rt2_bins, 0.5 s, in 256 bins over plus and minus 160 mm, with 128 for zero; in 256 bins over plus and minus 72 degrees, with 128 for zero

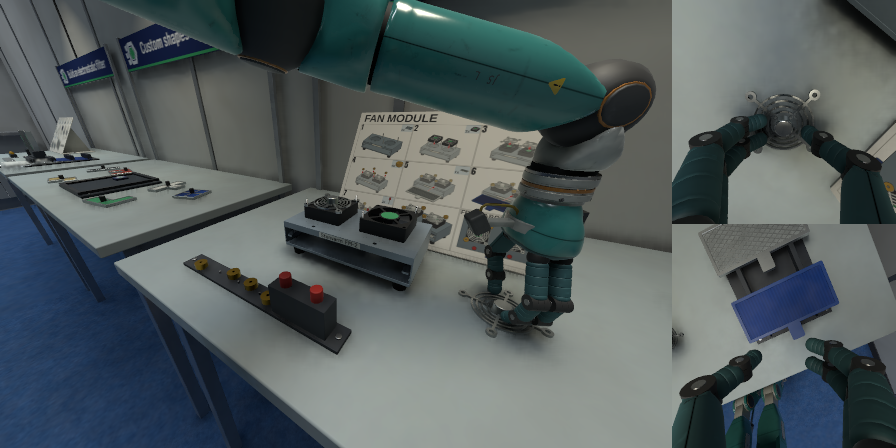R 367 -337 193, 25 -9 -96, -36 -93 -1, 47, tips 0 -33 145, 12 31 146, -12 31 146. L 511 -27 25, 1 0 -100, 89 45 1, 37, tips 0 28 145, 12 -26 147, -12 -26 146. Base. Head 32 25. Camera 186 48 249, 77 48 -42, 53 -85 0

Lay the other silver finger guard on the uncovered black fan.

0 128 128 128 128 128 128 158 128 128 128 128 128 128 128 128 128 128 128 125 128 128 128 200 128 124 128 128 132 128 128 131 128 128 128 128 128 128
